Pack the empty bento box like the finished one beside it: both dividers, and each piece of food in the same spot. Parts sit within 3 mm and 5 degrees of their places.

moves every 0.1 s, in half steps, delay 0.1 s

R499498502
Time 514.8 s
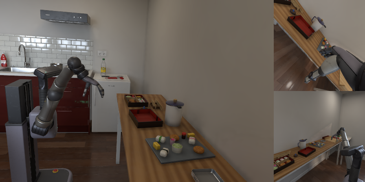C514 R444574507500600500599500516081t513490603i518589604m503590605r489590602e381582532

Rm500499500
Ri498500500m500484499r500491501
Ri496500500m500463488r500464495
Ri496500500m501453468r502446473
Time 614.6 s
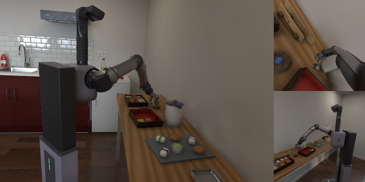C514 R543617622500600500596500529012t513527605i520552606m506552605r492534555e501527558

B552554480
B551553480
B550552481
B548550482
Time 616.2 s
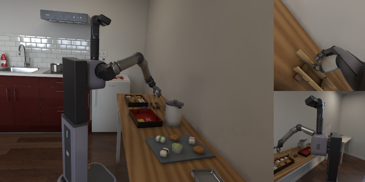C514 R554617677500600500599500515012t513527605i520552606m506552605r492534555e504527620

R502508497
R508520498
R513530494
R514532492500502500500
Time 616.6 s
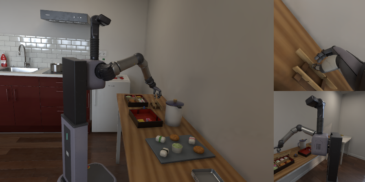C514 R555620677500600500599500515012t513527605i520552606m506552605r492534555e505529620

R508530493
R502528497
R498524499
R497520501
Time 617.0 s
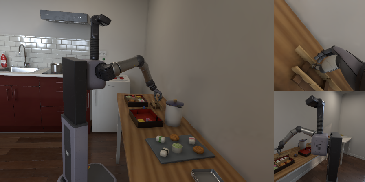C514 R557625676500600500599500514012t513527605i520552606m506552605r492534555e505533621

R497512501
R497508501
hold
hold
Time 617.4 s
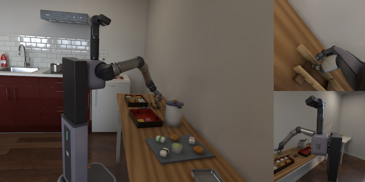C514 R557628676500600500599500514012t513527605i520552606m506552605r492534555e505535622

hold
Rt500506500i500494500m500495500
hold
Rt500507500i500494500m500495500
Rt500506499i500494499m500495500
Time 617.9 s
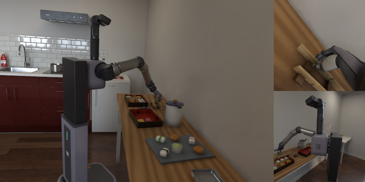C514 R557628676500600500599500514003t513532605i520547606m506547605r492534555e505535622

Rt500501499m500495500
Rt500506498i499497499m499498499
Rt501512496i498496498m499497498r500500498
Rt502518493i498494497m499496496
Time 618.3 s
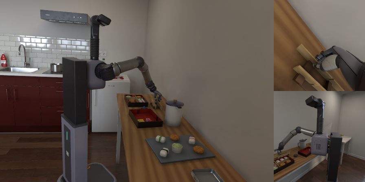C514 R557628676500600500599500514000t513532605i520545606m505545605r492534555e505535622

Ri498493497m500495497r500500497
Rt502515494m500494496
R498490499t501514495i498492497r500500498
R498476499m499493497r500500498
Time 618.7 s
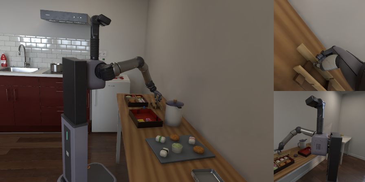C514 R557627676500600500599500514000t513534604i520546606m506546605r492534552e505535622

R498454499
R498432499r500500498
R499422506502496501500
R502428517502490501500r500501498
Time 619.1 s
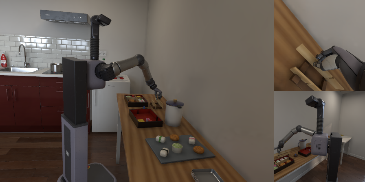C514 R557618676500600500599500515000t513534605i521545605m505546605r492534550e505528619

R505448528500482500500
R511470534500474500500
R508486530500476500500t502515494r500501499
R505496519
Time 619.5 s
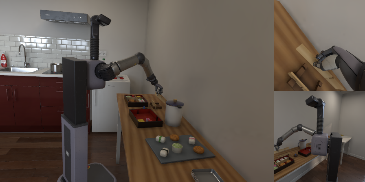C514 R558611681500600500596500527000t513534605i521545605m505546605r492535548e507528617

hold
R497498501501498498500
hold
hold
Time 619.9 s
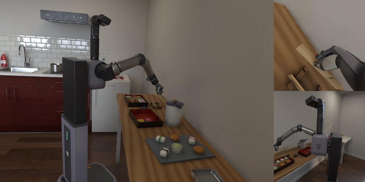C514 R559611682500600501595500530000t513534605i521545605m505546605r492536548e507528617

hold
B498499500
B492497500
B483492500
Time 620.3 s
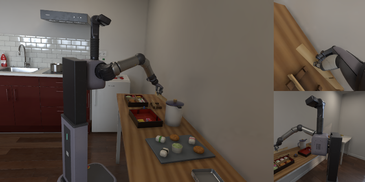C514 R558612681500600501595500530000t513534605i521545605m505546605r492536548e506528616

B473487499
B464483499
B456480499
B449477499
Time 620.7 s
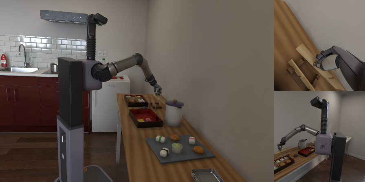C514 R552611667500600501596500530000t513534605i521545605m505546605r492536548e500528602

B444474499
R498498499 B440472499
B437470499
B435470498
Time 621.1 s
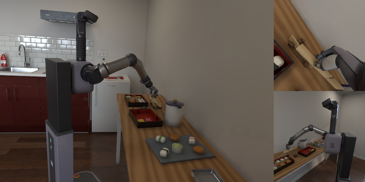C514 R540611642500600501596500529000t513534605i521545605m505546605r492536548e488528577

B434470498
B436471499
B439472499
B444474499
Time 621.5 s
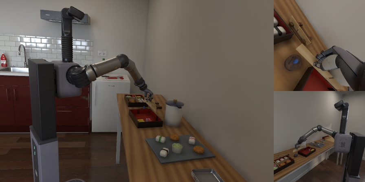C514 R527611615500600501596500529000t513534605i521545605m505546605r492536548e475528551

B449476499
B456479499
B463483499
B472487499
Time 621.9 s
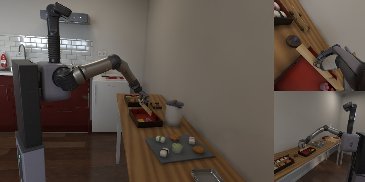C514 R518611596500600501596500529000t513534605i521545605m505546605r492536548e466528532

B481492500
B491496500
Rt502514495i497492497m500492496r500501499
hold
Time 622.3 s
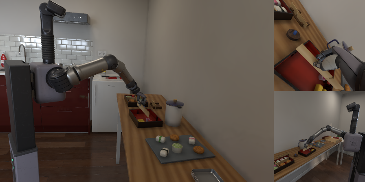C514 R516611591500600501596500529000t513534605i520545605m505546605r492536548e463528527

hold
hold
hold
R499506495504502498500
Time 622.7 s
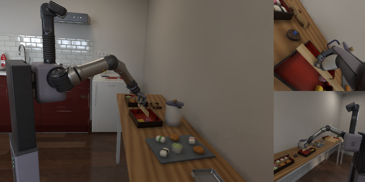C514 R516611591500600501596500529000t513533605i519545606m506545605r492536547e464528527

R501516491507502495500
R501520489508502493500
R501514491
R500508493
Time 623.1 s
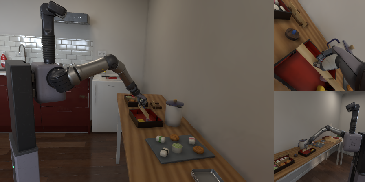C514 R517614590503600505596496527000t513533605i519545606m506545605r492536547e463528527

hold
hold
R497498501
hold
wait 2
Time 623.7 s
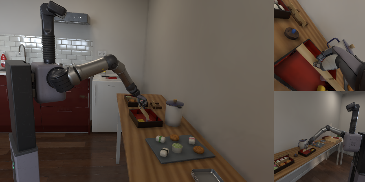C514 R517615590503600505596496527000t513533605i519545606m506545605r492536547e463528527

R499498502
R501500503
R501508503
R499514502
R497520501
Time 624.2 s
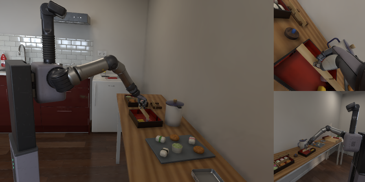C514 R517616590503600505596496527000t513533605i519545606m506545605r492536547e463529528

R497520501
R498514496
R499506495
R499504495498500499500
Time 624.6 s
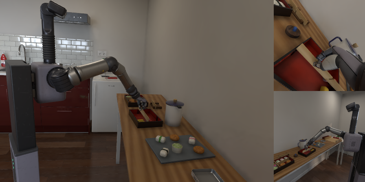C514 R517619590503600505596496527000t513533605i519545606m506545605r492536547e464531528

R499504497497500498500
R497506501494500499500i499493497m498492495
R497508501494500499500
hold
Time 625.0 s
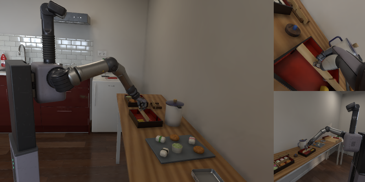C514 R517620590504600502596496528000t513533605i519545605m505545605r492536547e463532529

R497502501
R499498502
R498498503m500493496
hold
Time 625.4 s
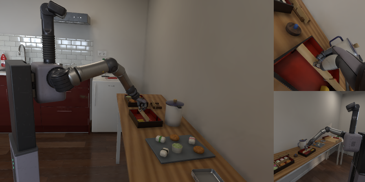C514 R517621590504600502596496528000t513533605i520545605m505545605r492536547e463533529

hold
R496498502
hold
hold
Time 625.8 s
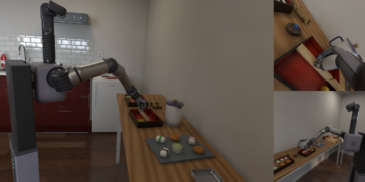C514 R517621590504600502596496528000t513533605i520545605m506545605r492536547e463533530

hold
hold
R496498502
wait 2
Rt501512496i499495499m498494497
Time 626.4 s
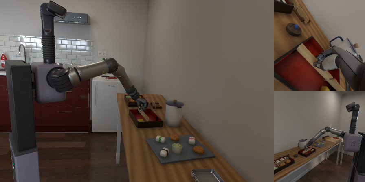C514 R517621590504600502596496528000t513533605i520545605m506545605r492536547e463533530

R497498501503500499500t501510497i500496499
R497502501t501509497i500497499m499496498
R498506499504500500500t501508498m500497499
R497514501t501507498r500499501
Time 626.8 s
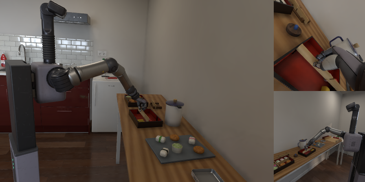C514 R517621590504600503596495527000t512533605i520545606m505546605r492536547e463533530

R497518501i499497499
R497522501t502506498m500497498r500499502
R497526501
R497526501r500500502
